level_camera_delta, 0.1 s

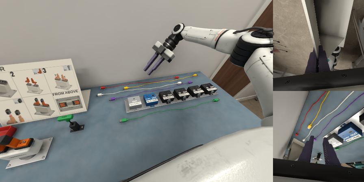R 70 327 494, -60 78 -21, 57 23 -79, 28. L -560 524 -341, 53 85 -3, -37 27 89, 3. Base. Head -20 46. Camera 1332, 0 72 70, 100 0 0

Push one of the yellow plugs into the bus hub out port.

R477513504490514506500 L500499500500500500498 E501500
